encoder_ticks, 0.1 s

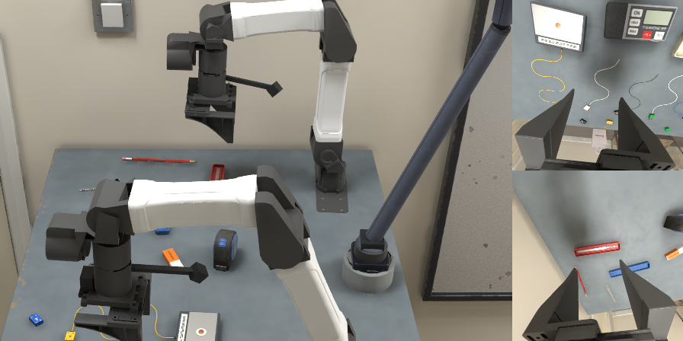R joints 6 -1 96 83 89 5, 287 -270 161, 3 1 -100, -1 100 1, 71. L joints 1 22 74 81 89 0, 398 294 136, 5 -2 -100, 1 100 -2, 75. Camera 207 1265 1146, 1 -82 -58, -100 -3 2
2118,2034,3145,2990,3066,2110,71,2054,2303,2887,2972,3061,2046,75

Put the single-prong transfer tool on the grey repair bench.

2118,2034,3145,2990,3066,2098,29,2054,2303,2887,2972,3061,2046,75
